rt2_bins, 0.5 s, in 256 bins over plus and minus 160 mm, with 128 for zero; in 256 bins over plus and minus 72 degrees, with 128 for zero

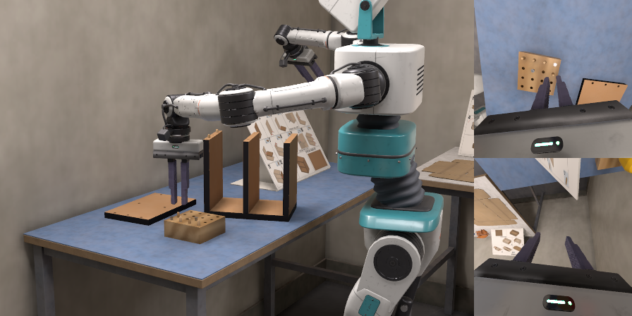R 399 -760 327, -36 -61 -71, 86 -52 1, 66. L 535 244 94, 0 0 -100, 99 12 0, 18. Base. Camera -254 1935 605, 34 -92 -21, -94 -34 0

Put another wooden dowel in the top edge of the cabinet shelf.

0 128 128 128 128 128 128 124 128 133 122 128 128 128 219 128 128 128
